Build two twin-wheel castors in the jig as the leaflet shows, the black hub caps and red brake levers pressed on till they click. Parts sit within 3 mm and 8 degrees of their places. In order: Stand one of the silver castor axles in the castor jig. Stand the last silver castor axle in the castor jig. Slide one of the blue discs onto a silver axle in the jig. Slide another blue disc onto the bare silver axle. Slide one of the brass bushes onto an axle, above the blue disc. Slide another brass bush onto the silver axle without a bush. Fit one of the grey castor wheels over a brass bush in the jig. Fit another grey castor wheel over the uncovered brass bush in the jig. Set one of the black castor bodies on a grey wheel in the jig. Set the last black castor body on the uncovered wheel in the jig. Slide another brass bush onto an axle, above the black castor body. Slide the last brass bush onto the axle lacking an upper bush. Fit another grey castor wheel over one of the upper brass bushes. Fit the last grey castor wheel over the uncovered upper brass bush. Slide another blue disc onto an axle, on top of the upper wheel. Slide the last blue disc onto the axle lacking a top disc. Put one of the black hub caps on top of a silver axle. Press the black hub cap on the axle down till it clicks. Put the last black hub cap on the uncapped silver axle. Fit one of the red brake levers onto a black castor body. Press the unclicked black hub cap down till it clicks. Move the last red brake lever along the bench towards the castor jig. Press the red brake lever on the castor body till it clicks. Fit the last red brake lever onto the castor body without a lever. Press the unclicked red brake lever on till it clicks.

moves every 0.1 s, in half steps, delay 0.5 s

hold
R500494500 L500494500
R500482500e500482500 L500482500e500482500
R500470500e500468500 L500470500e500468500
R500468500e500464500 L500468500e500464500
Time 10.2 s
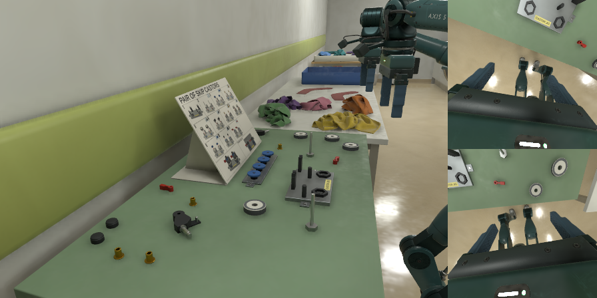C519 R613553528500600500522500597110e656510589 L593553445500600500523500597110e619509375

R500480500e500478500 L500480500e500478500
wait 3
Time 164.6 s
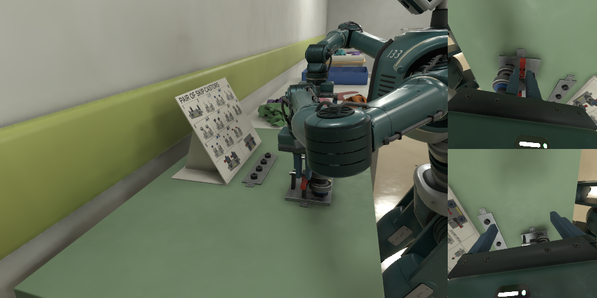C519 R569578524500600500594500466110e614512583 L544594445510598516414500551009e532542361

L500506500
L500512500e500498500
L500518500
L500518500
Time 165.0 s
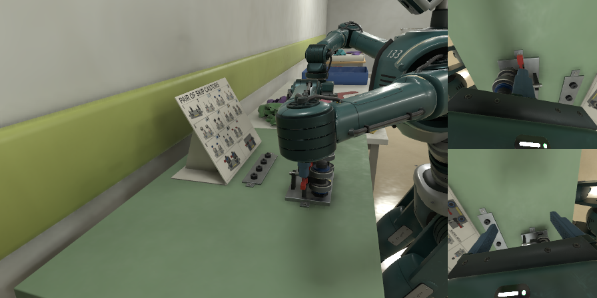C519 R569578524500600500594500466110e614512583 L544595448502600501423500563000e525541374

L500526500
L500532500
L499534497
hold
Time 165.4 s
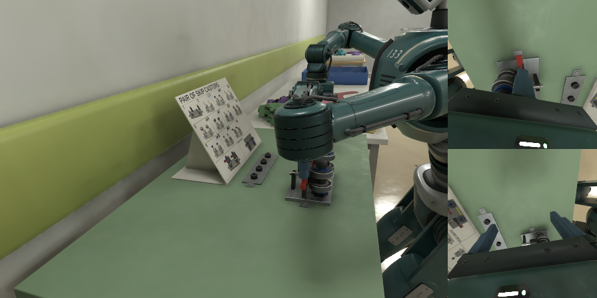C519 R569578524500600500594500466110e614512583 L544597448501600500424500564000e524541375

hold
hold
L499522497
L499506497
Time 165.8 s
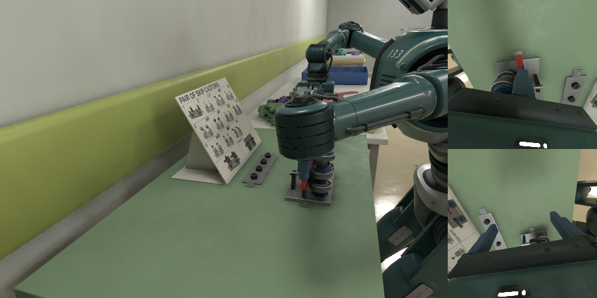C519 R570578524500600500594500466110e614512583 L544597448500600501424499565000e524541375

L499482497
L496456492
L488446473
L474454450499500502540
L463464427500500500540
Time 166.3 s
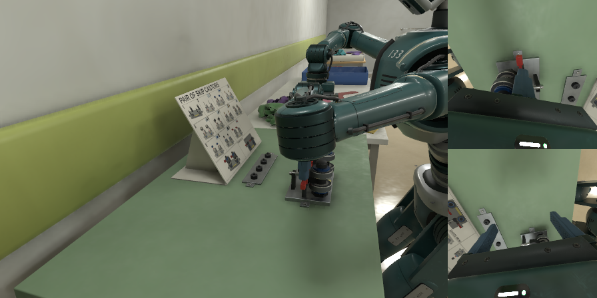C519 R570578524500600500594500466110e614512583 L544597448500600501424500565000e525541375

L457466412500500500540
L457466412500500500540
L460468422497500501540
L472474445497500501540
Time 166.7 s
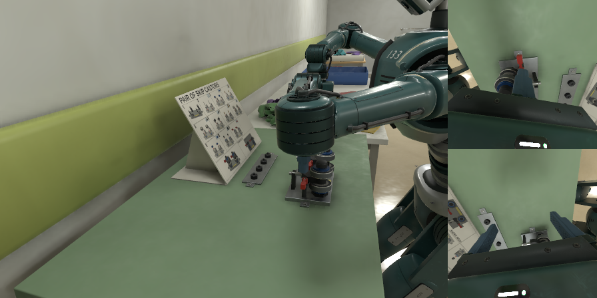C519 R569578524500600500594500466110e614512583 L543590446501600500424500564000e525538372

L481482467500500500540
L490490484500500500540
L497498495498500499540
L500500500498500499540
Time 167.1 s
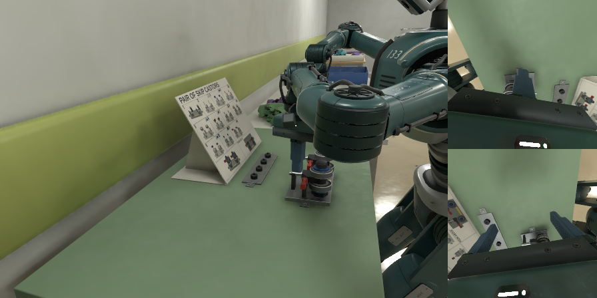C519 R569578524500600500594500466110e614512583 L535583429500600501423500564002e537534354

L500500500500500500540
L500500500500500500540
L500500500500500500540
L500502500500500500536
